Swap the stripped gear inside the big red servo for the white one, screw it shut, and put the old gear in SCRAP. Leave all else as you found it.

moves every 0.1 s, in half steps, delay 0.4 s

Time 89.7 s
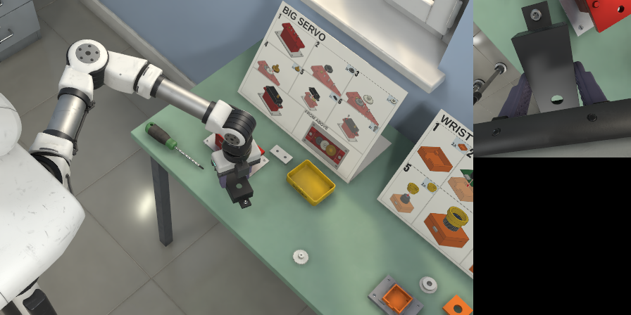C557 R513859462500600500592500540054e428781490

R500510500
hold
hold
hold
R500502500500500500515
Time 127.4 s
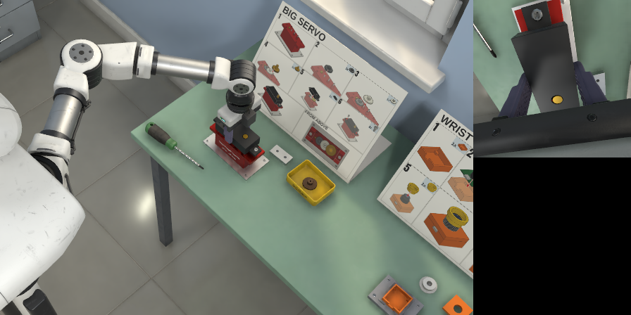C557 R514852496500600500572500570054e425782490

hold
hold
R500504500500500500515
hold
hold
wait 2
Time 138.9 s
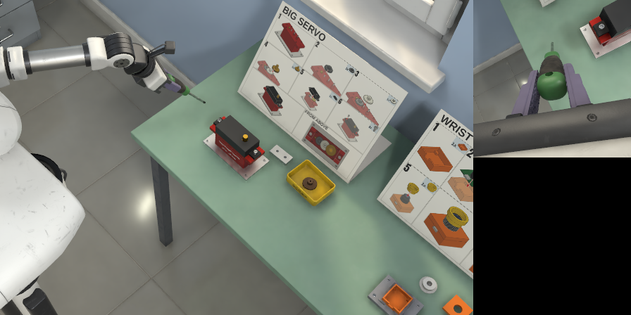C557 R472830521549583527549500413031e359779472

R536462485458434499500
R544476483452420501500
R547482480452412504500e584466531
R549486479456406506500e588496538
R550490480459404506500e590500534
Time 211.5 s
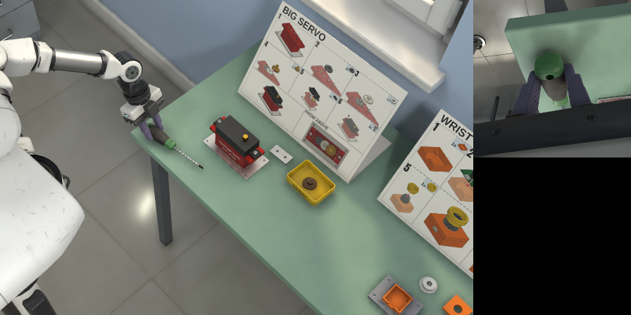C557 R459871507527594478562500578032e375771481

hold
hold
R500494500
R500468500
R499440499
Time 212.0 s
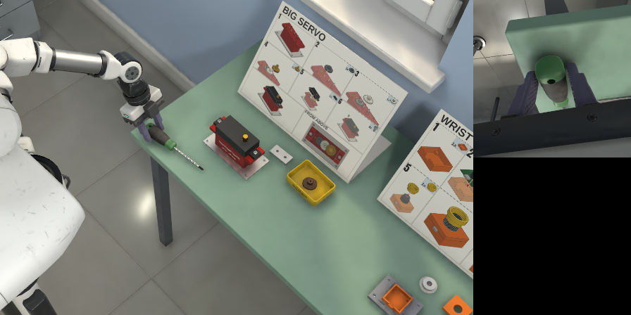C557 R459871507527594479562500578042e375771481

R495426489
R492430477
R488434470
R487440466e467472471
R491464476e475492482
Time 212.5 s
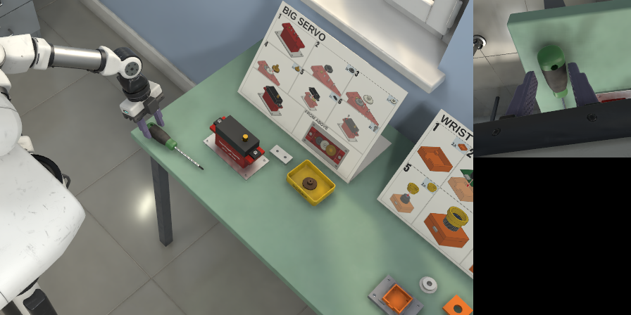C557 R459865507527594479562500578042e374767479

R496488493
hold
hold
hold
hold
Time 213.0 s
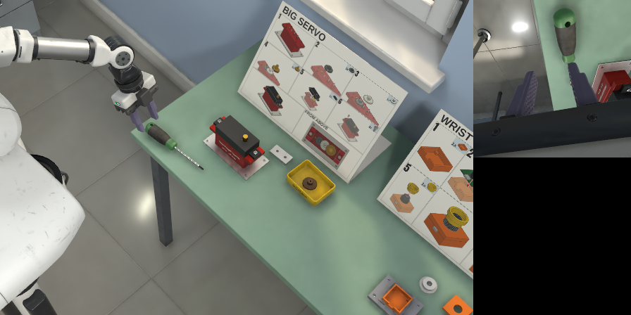C557 R456849500527594479562500578042e368758473

hold
hold
hold
hold
hold
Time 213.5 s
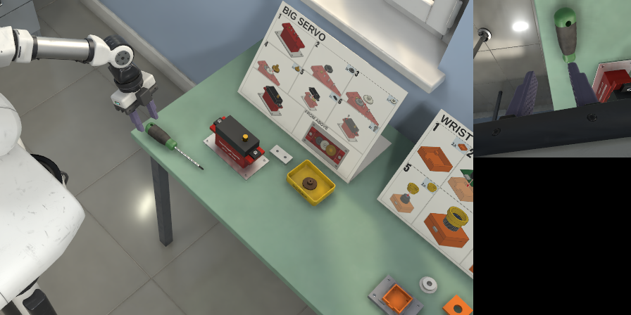C557 R456849500527594479562500578042e368758473

hold
hold
hold
hold
hold
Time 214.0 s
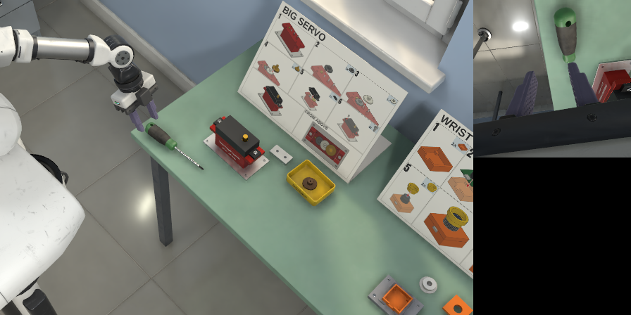C557 R456849500527594479562500578042e368758473

done
